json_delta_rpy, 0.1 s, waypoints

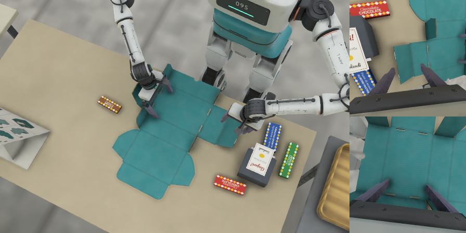R 474 -174 797, -2 25 -97, 100 7 0, 128. L 431 155 861, 2 -24 -97, 7 -97 24, 90. Base. Camera 912 286 2275, -26 -24 -94, -52 85 -7

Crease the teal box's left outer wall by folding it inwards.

{"right": {"position": {"x": -0.9, "y": -0.5, "z": -14.1}, "rotation": {"roll": 0.0, "pitch": 0.1, "yaw": -0.2}}, "left": {"position": {"x": -0.4, "y": 6.2, "z": -29.6}, "rotation": {"roll": -1.7, "pitch": -0.2, "yaw": -0.1}}, "base": {"forward": 0.1, "left": 0.0, "turn_left": 0.0}}
